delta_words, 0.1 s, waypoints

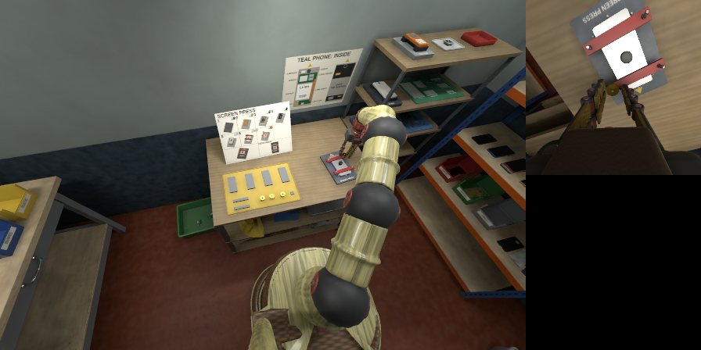R 483 902 722, 0 100 0, -99 0 11, 34. Base. Camera 967, 0 85 53, 100 0 0

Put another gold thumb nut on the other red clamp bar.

R left 10 up 20 near 10 ccw 1 B500500500
